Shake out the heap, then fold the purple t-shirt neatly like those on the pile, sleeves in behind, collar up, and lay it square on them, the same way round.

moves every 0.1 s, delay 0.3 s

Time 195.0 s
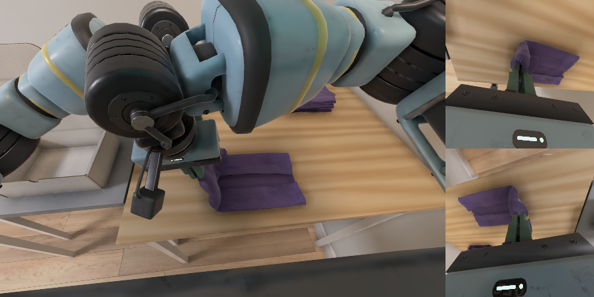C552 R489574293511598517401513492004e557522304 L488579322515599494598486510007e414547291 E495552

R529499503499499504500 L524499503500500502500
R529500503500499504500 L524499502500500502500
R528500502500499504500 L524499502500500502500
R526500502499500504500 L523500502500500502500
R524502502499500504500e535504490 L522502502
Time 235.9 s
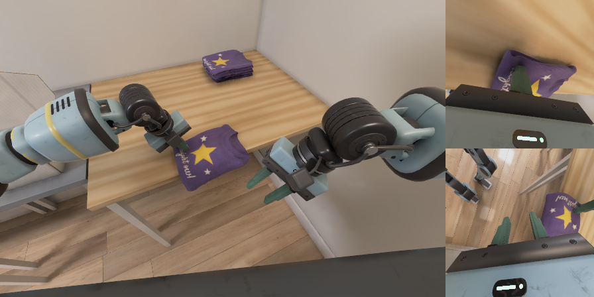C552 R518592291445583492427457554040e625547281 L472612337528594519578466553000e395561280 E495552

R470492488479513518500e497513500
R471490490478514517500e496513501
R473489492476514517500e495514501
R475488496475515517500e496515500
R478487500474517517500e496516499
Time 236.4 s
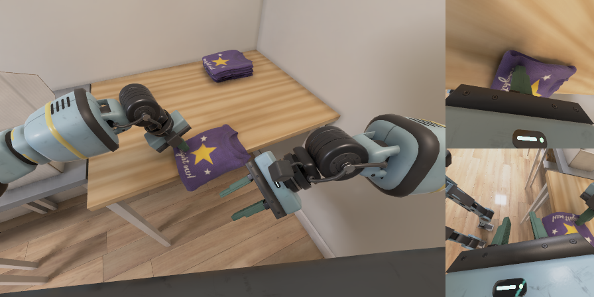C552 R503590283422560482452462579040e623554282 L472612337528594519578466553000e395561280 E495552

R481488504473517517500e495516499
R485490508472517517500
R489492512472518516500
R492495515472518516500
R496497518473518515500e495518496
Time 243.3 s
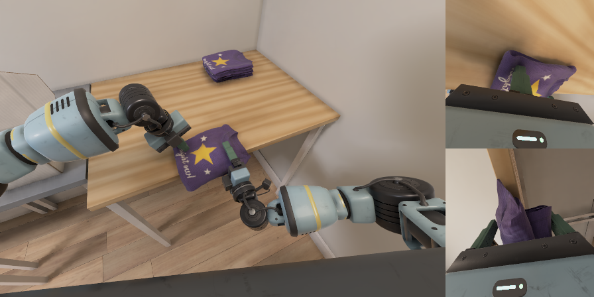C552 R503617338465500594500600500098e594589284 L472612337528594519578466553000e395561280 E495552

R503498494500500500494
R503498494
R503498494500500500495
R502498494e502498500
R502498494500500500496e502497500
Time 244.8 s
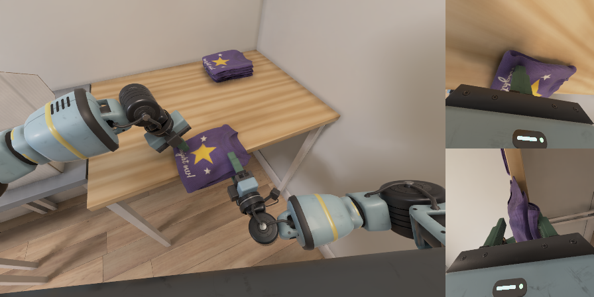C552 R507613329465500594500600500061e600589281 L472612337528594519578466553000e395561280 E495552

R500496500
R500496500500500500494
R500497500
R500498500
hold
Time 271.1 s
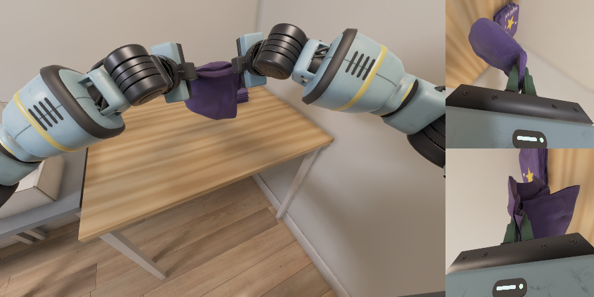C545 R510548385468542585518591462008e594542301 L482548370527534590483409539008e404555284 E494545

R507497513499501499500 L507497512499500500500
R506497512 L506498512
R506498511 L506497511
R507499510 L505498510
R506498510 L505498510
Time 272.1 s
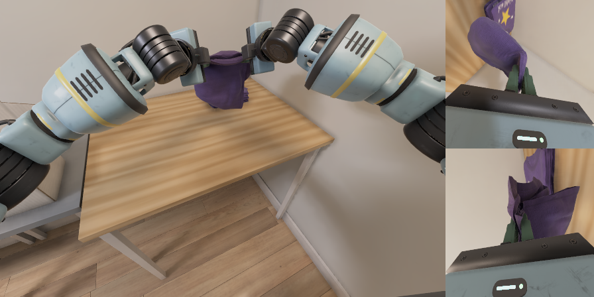C545 R517546398468543584518590460008e591540302 L489545383527534590482410539008e416551289 E494545

hold
R500500500
hold
hold
hold
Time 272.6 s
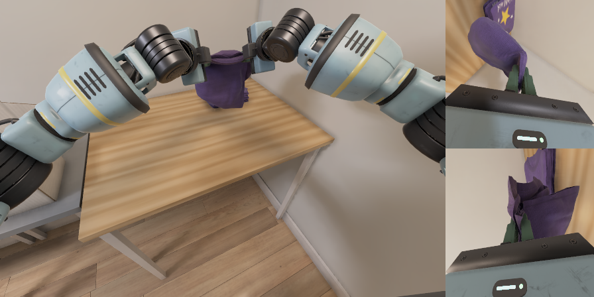C545 R517545399468543584518590460008e591540302 L490545384527534590482410539008e417551289 E494545

hold
hold
hold
hold
hold
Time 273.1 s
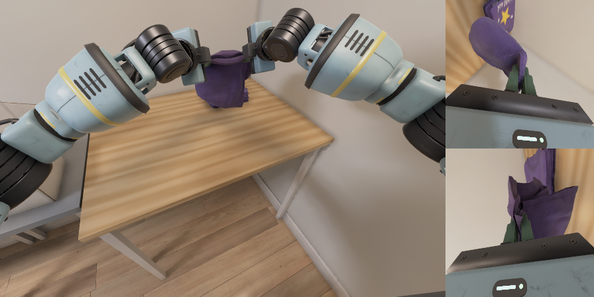C545 R517545399468543584518590460008e591540302 L490545384527534590482410539008e417551289 E494545

hold
B503500500
B512499500
B524498500
B537496500
B548495500
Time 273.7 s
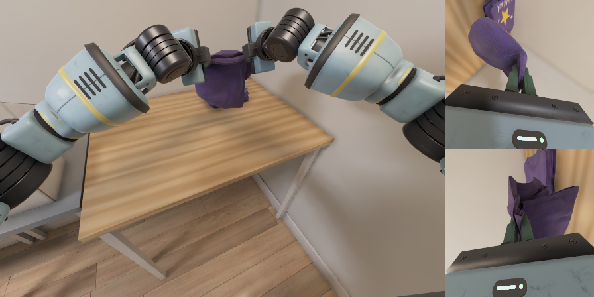C545 R517545399468543584518590461008e591540302 L490545384527534590482410539008e417551290 E494545

B555495500
B560495500
B563495501
B563494501
R500501501 B559494500
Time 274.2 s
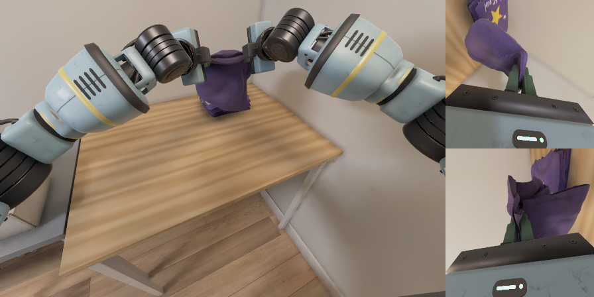C545 R517545399468543584518590460008e590540302 L490545384527534590482410539008e417551289 E494545

B552495500
L500498498 B544496500
B534497500
B522498500
B509500500
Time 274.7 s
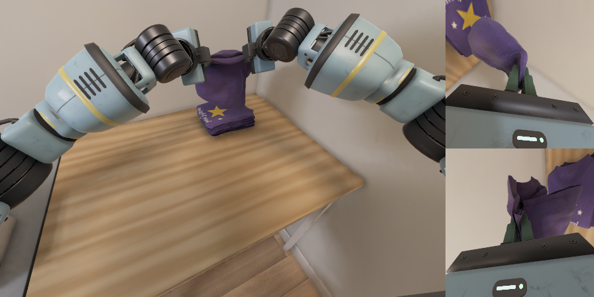C545 R517546399468544584518590460008e590540301 L490545384527534590482410540008e417551289 E494545

hold
hold
hold
hold
hold
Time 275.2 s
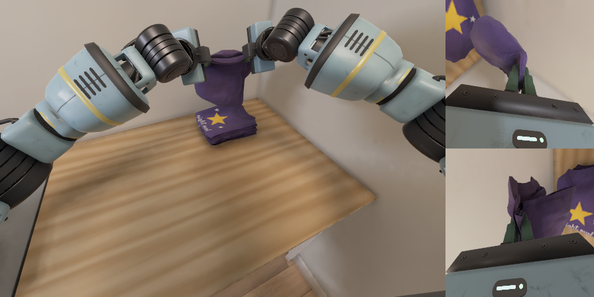C545 R517546399468543584518590460008e590540302 L490545384527534590482410539008e418551289 E494545

hold
hold
hold
hold
hold
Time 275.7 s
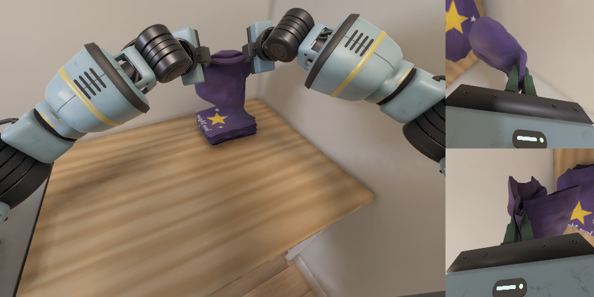C545 R517545399468543584518590460008e591540302 L490545384527534590482410539008e418551289 E494545

hold
hold
hold
hold
hold
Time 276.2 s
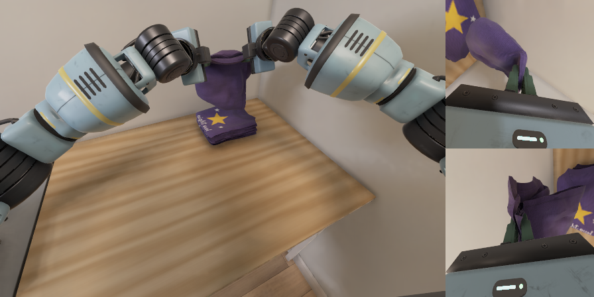C545 R517545399468543584518590460008e591540302 L490545384527534590482410539008e418551289 E494545

hold
hold
hold
hold
hold
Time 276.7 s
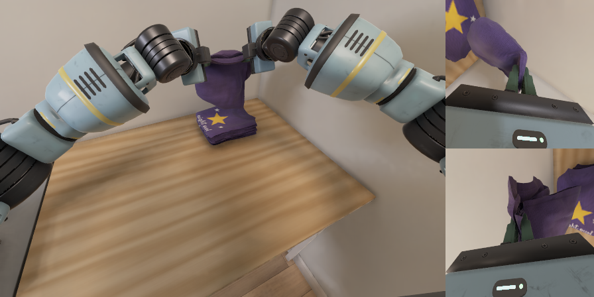C545 R517545399468543584518590460008e591540302 L490545384527534590482410539008e418551289 E494545

hold
hold
hold
hold
hold
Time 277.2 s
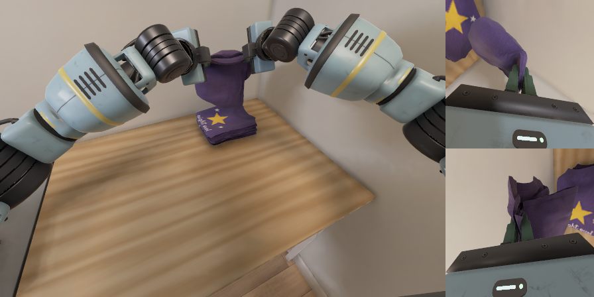C545 R517545399468543584518590460008e591540302 L490545384527534590482410539008e418551289 E494545

hold
hold
hold
R499502501 L499502501
R499505501 L499504502
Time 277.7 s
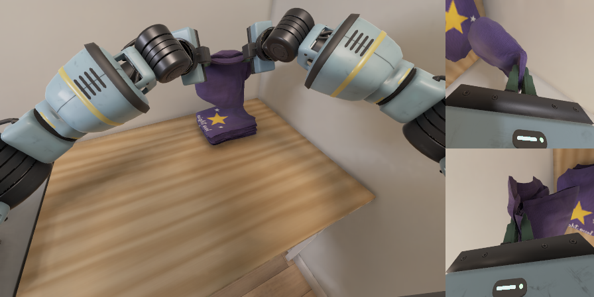C545 R517545399468543584518590460008e591540302 L490545384527534590482410539008e418551289 E494545

R499507502 L498506502
R498508503 L499507503
R498508504 L498508504
R498509505499500500500 L497509504
R497509505 L497509505499500500500
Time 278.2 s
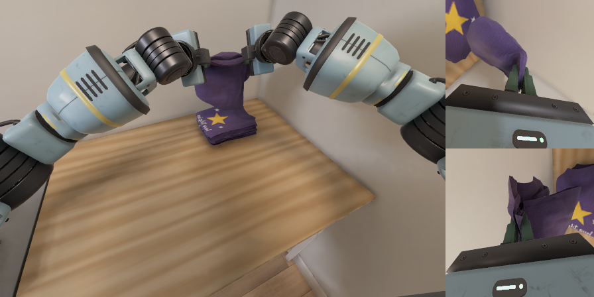C545 R517547400468543584518590460008e590541302 L489546385527534590482410539008e417551289 E494545

R497509505 L497508505
R497508505 L497508505
R497508506 L496508506
R497508507 L496507507
R496508508 L497507508
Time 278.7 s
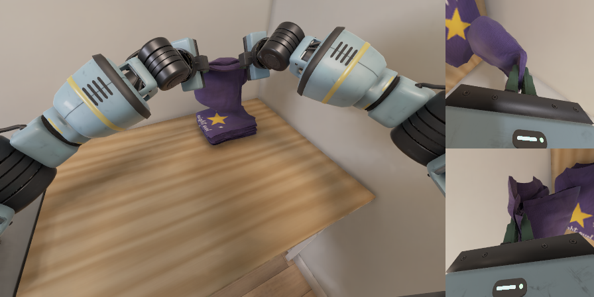C545 R515552402468544584518590460008e587543303 L488551387527535590482410540008e418553289 E494545

R496507508 L496508508
R496508508 L496508508
R496508508 L495507508
R496508509 L496507508
R496508508 L496508508
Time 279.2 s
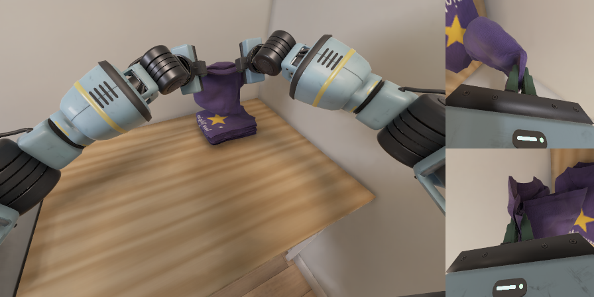C545 R514556406468544584518590460008e583545304 L486555391527535590482410540008e418555289 E494545

R497509508 L496508508
R497508508 L496508508
R497508508 L497508508
R497508508 L497509508
R496509507 L496508507
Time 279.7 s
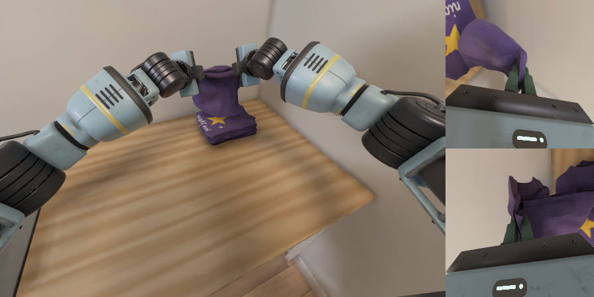C545 R511561411468544584518590460008e577546305 L484559396527535590482410540008e420556289 E494545

R497509507 L496508507
R497508506 L497508506
R498508505 L498508505
R498508504 L498507504
R499508503 L499507503
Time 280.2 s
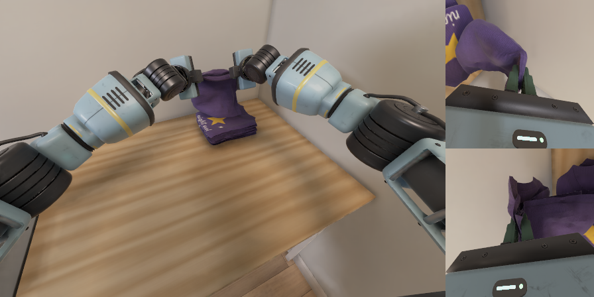C545 R509565415468544584518590460008e571548305 L482564400527535590482410540008e422557290 E494545

R499507503 L499507502
R499507502 L499508502
R499507502 L498508502
R500507502 L499507502
R499507501 L499506501
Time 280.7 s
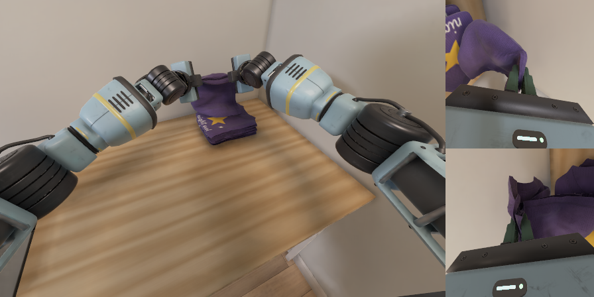C545 R508569417468544584518590460008e567550306 L481568402527535590482410540008e423559290 E494545

R500505501 L499505501
R500504500 L499504501
L500502500
R500501500
hold
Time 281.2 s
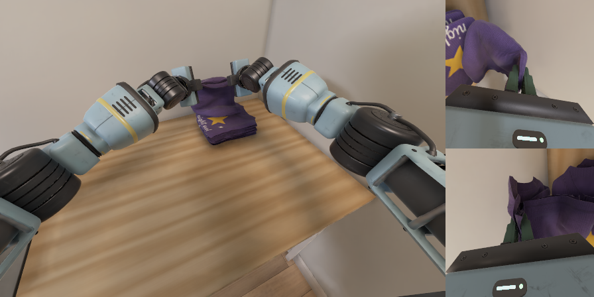C545 R508573418468544584518590460008e565551305 L480572403527535590482410540008e424560289 E494545

hold
hold
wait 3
R501500498 L501500498
R502501496500500500500 L502501496
R503503494 L502502494
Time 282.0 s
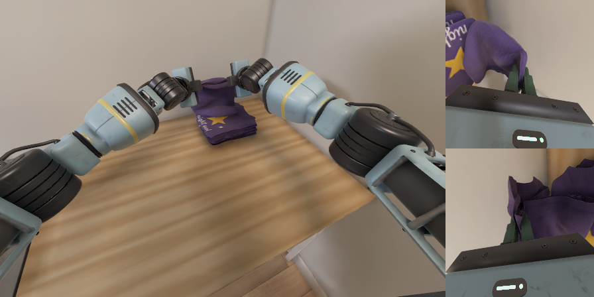C545 R508574418468544584518590460008e565551305 L480572403527535590482410540008e424561289 E494545

R504503493 L503502493501501500500
R503503492 L504503492
R504503492501500500500 L504504492
R504504491e516502498 L504503492
R505504491 L504503491
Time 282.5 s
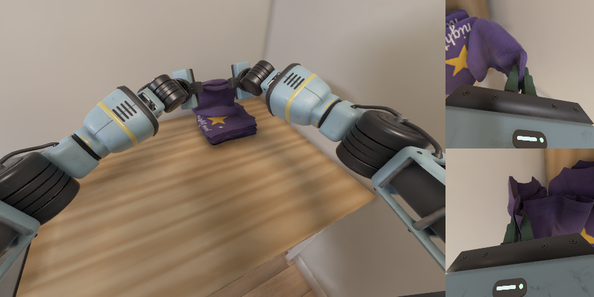C545 R509574416468543584518590460008e570553305 L481573401527534590482410540008e423562289 E494545

R504503492 L503504491501500500500
R503504492 L503505492
R504504493501500500500 L504505493
R504505493 L504504492501500501500e497503498
R504506492501500501500 L504505492e497503498
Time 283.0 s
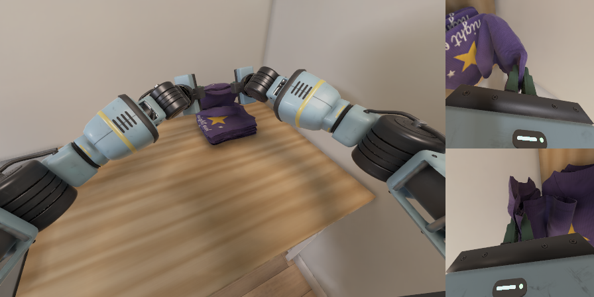C545 R511576411468542585517591461008e577554304 L483575396527533590482409539008e420566287 E494545

R503505492 L503506492501500501500
R504507493501500500500 L503507493501500501500
R503506493 L504507493501500500500
R503507493501500501500 L504507493501500500500
R504507493501500501500 L503506493502500501500
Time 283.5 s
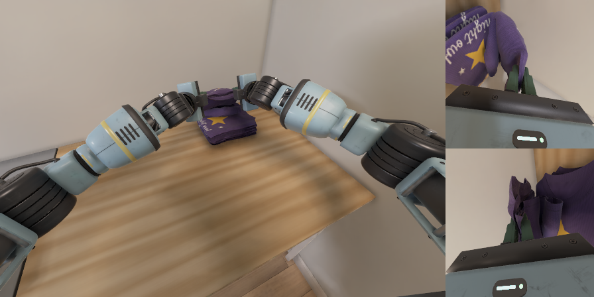C545 R513579407468540586516591463008e583558303 L485578392527532591484409537008e419569286 E494545

R503507493 L503507493
R503506493501500500500 L503507493501500500500
R503507494501500500500 L502507494501500500500
R503507494501500501500 L503507494501500501500
R503507494501500501500 L503506494
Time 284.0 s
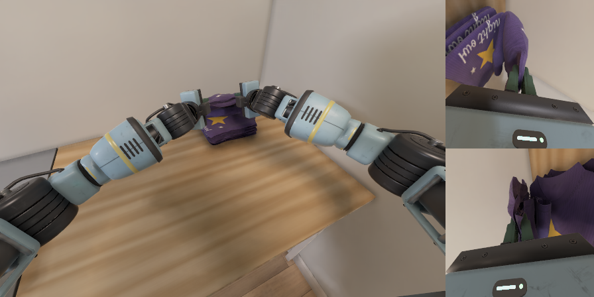C545 R515582403467538586516592465008e588562300 L487582388527530592485407535008e418574284 E494545

R503508494501500500500 L503508493501500500500
R502507494501500500500 L503508494502500500500
R502507494501500500500 L503507495
R503507495501500501500 L503507495501500501500
R502507495501500501500 L502507495501500501500
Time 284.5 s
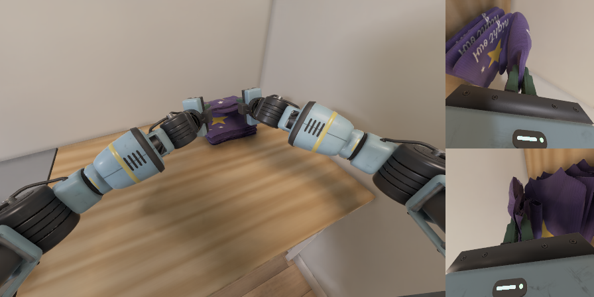C545 R516586400467536587515593467008e591566298 L489585385526528592485407533008e418578282 E494545

R502508496501500500500 L502507495
R502507496501500500500 L501508496501500500500
R502507497502500501500 L501508497502500501500
R501507497 L502507497
R501508497501500501500 L502507497501500501500
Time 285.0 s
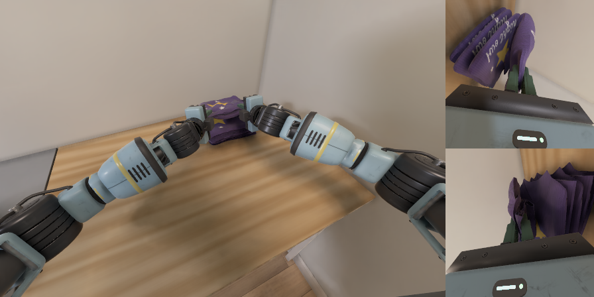C545 R518590397466534588514594469008e593570296 L490589382526526593486406531008e418582280 E494545

R501507497502500501500 L501508497502500501500
R501507498 L501508498
R501506498501500500500 L501507498502500500500
R501505498502500500500 L500505499
R500505499 L500504499501500501500
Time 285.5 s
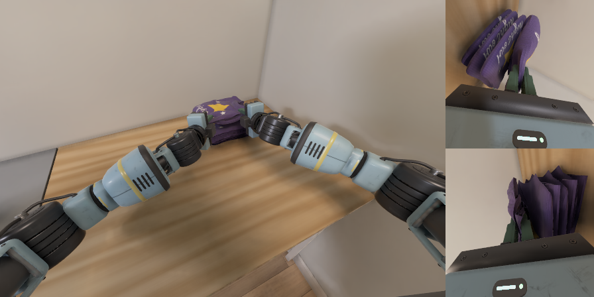C545 R518594395466530589512595472008e594575294 L491593380525524594488405528008e419585278 E494545

R500502500501500501500
R500501500
L500501500
hold
hold
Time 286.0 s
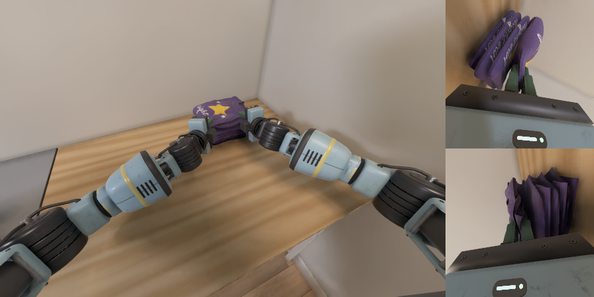C545 R519597395465527590511596475008e594578292 L491596380525522594489404525008e420588277 E494545

hold
hold
R500501500 L500499500500500500505
R500502499
R501502499 L499499500500500500506
R501502500
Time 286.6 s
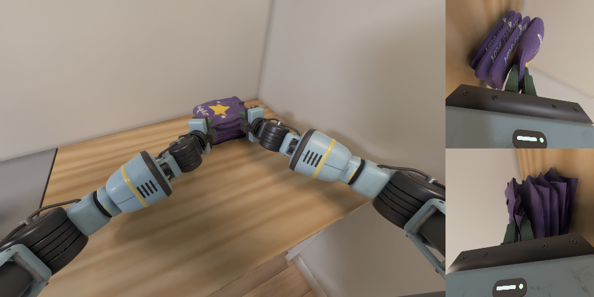C545 R519597395465527590511596475008e594578292 L491596380525522594489404525009e420588277 E494545

R500502500 L499499500500500500507
hold
R500501499 L499500499
L498500498
L498500498
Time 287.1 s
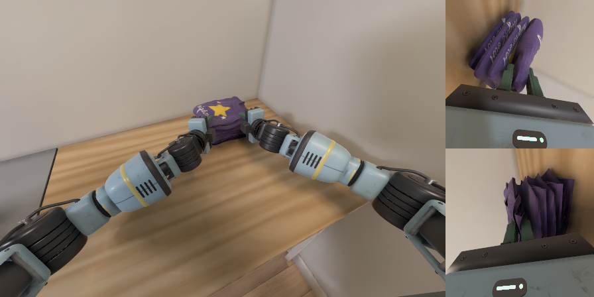C545 R519598394465527590511596475008e594579292 L491596380525522594489404525026e419587277 E494545

L499500497
L499501495
L498500493
L497500492
L497500491
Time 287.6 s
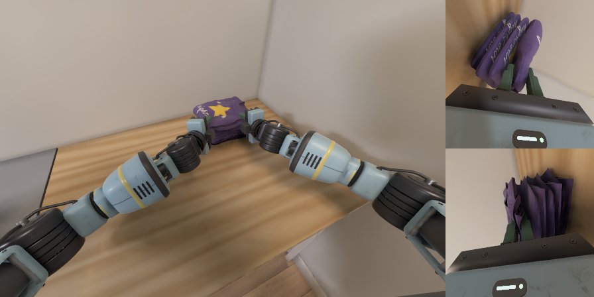C545 R519598394465527590511596475008e594579292 L490596378525522594489404525026e418588276 E494545

L497500491e492501497
L497500490e492501496
L497500489e492502495
L497500488e493503495
L497501488e493503494
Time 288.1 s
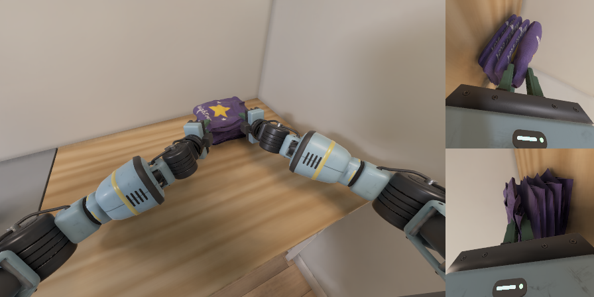C545 R519598394465527590511596475008e594579292 L489596374525522594489404525026e415589274 E494545

L497500489e493503495
L498500489e493503495
L498501489
L497499489
L497500490
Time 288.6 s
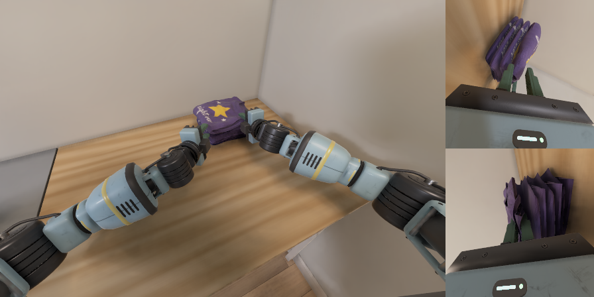C545 R519598394465527590511596475008e594579292 L487596367525522594489404525026e411590271 E494545

L498500491
L498501492
L498501493
L499500496
hold
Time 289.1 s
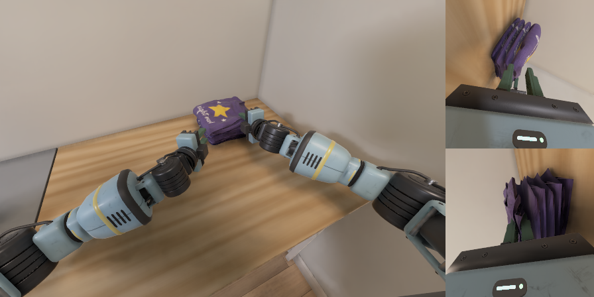C545 R519598394465527590511596475008e594579292 L486596362525522594489404525026e407592269 E494545

hold
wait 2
L501496501501502504503
L501492502501503508500
L500490504501504509500
L500488505501504509500
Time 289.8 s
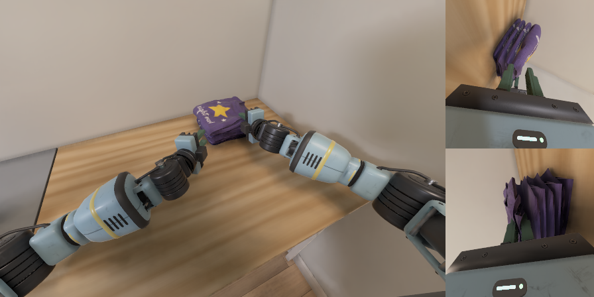C545 R519598394465527590511596475008e594579292 L485596360525522594489404525026e406592268 E494545

L500486505501504509500
L501486506501504510500
L501487507501504510500
L500488507501504509500
L500490507500504509500
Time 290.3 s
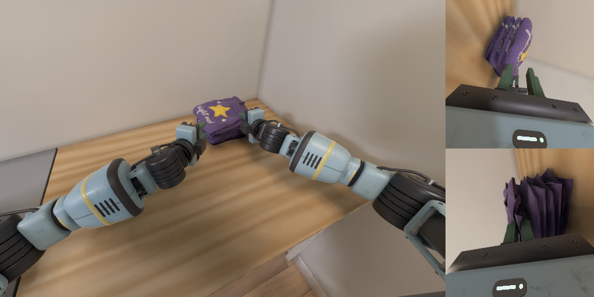C545 R519598394465527590511596475008e594579292 L486589362529525593508403523029e404585272 E494545

L500492508500504510503
L501494508501505512500
L501496508502506513500
L500497509501506514500
L500497509501506515500e499475508
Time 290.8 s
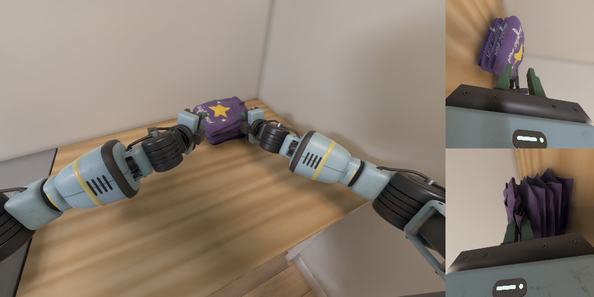C545 R519598394465527590511596475008e594579292 L486584367531529591528406520032e403574277 E494545

L500496510501506514500
L500497510501506514503
L501497511502507514500
L501497512502507515504
L501498512501506515500
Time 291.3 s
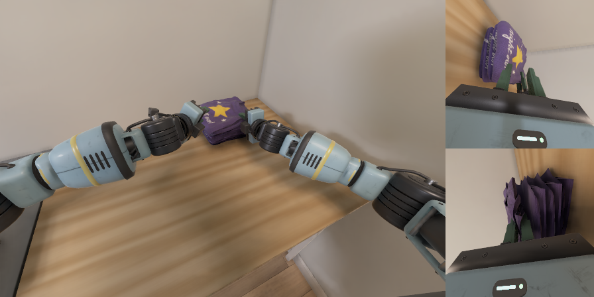C545 R519598394465527590511596475008e594579292 L486582372533535588554417513032e403563281 E494545

L500498512501506514504
L500498512501506514500
L500498512501506514500
L501498513501506515500
L501499513502506515500
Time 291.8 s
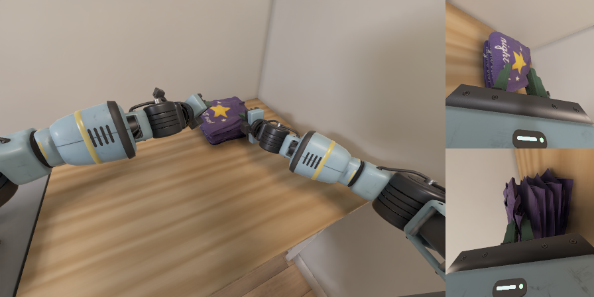C545 R519598394465527590511596475008e594579292 L486581378533542585576435502037e406552285 E494545

L500499512502506514503
L500500512501506514504
L500499512501506514500
L501499512501506514500
L501500511501506515500
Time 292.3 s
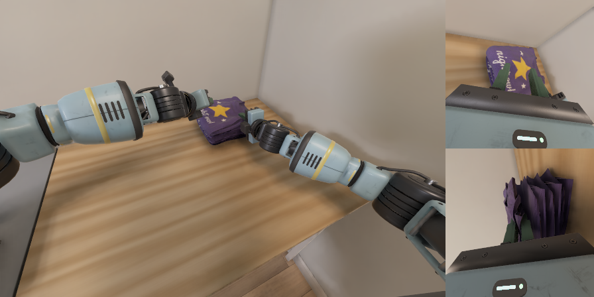C545 R519598394465527590511596475008e594579292 L486580385530548582590458491041e413542288 E494545

L501501511502506514500
L501502512501504510500
L501503512501503507503
L502504513501502506500
L502507513500502505500
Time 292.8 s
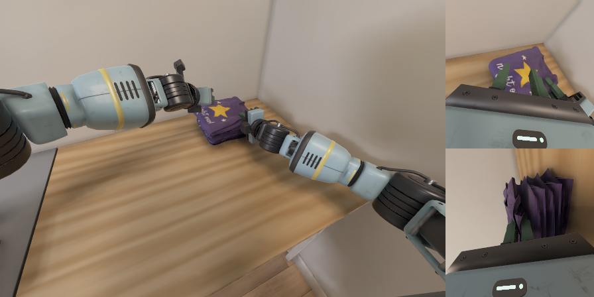C545 R519598394465527590511596475008e594579292 L487580392526553580596483479041e422535290 E494545

L503508512500502505500
L502509510501502505500
L502509508501502505500
L501508506501502505500
L501508503
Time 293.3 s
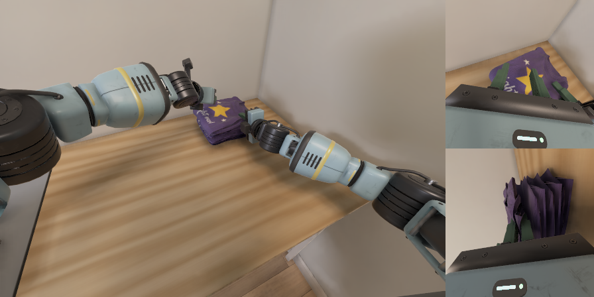C545 R519598394466527590511596475008e594579292 L488583398524555580597493475044e431537292 E494545

L500508501500501501500
L500508500500500501500
L500508500
L500509500
L500509500
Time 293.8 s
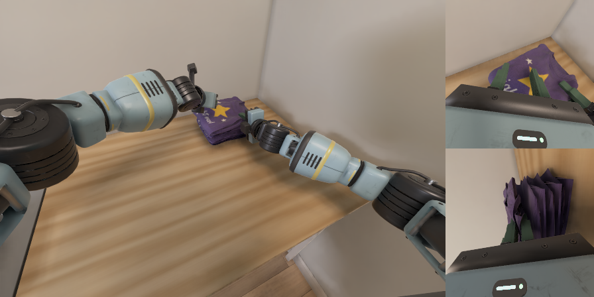C545 R519598394465527590511596475008e594579292 L488588401523556580596500472044e436540293 E494545

L500509500
L500508500e502501499
L500508500
L500507500
L500508500
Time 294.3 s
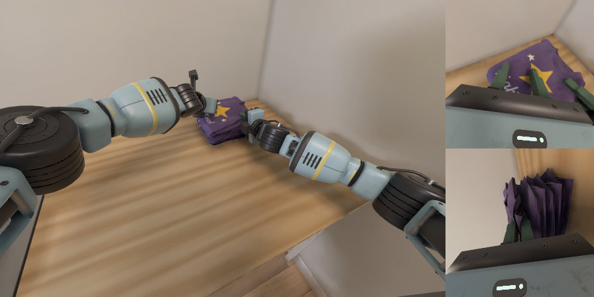C545 R519598394465527590511596475008e594579292 L489592401523556580596500473044e437543293 E494545

L500506500
L500506500
L500505500
hold
hold
